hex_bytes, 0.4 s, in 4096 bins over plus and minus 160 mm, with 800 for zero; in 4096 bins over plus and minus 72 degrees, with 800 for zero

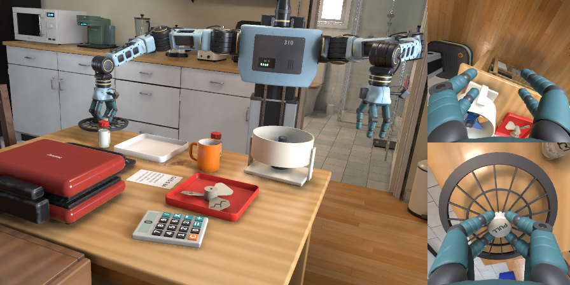R -423 430 1569, 0 100 0, -62 0 -78, 14, tips 20 -13 129, 19 17 130, -19 16 130, -19 -14 130. L 489 293 1142, 0 100 0, 1 0 -100, 67, tips 18 42 131, 19 -41 131, -19 -42 131, -19 42 131. Base. Camera 498, 2 30 95, 100 -6 0

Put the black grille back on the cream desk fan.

806800559800800800FF680080080080080080080080080080080080080080080080080080064C800800800800800800800800800800800800800800800
